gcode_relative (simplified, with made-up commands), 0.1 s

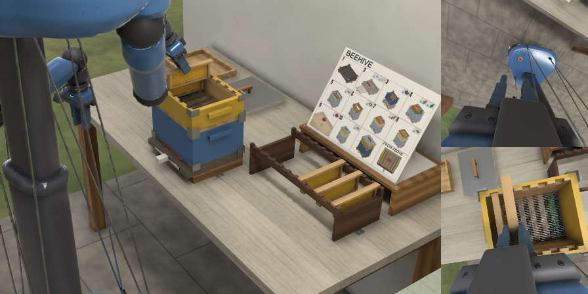R 569 117 336, 45 -13 -88, -26 -96 0, 19. L 215 228 238, 1 1 -100, 0 -100 -1, 32. Base. Camera -948 -1328 1381, 64 54 -54, 65 -76 1

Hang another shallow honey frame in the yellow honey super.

T1 G91 G1 X-1.0 Y0.0 Z-14.8 A0.0 B0.0 C0.0 S0.0
